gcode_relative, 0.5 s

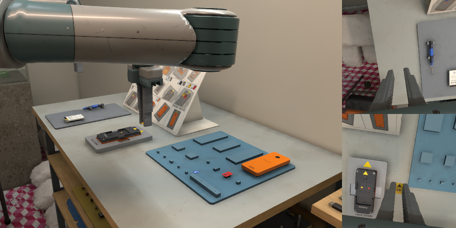R 507 -330 89, 0 0 -100, -46 -89 0, 15. L 733 172 158, 0 -1 -100, -42 -91 1, 23. Base. Camera -183 -811 402, 82 47 -33, 50 -87 0

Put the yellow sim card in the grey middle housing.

T1 G91 G1 X8.8 Y77.7 Z-31.8 A0.0 B0.0 C0.0 S13.6
T2 G91 G1 X0.3 Y0.8 Z-0.3
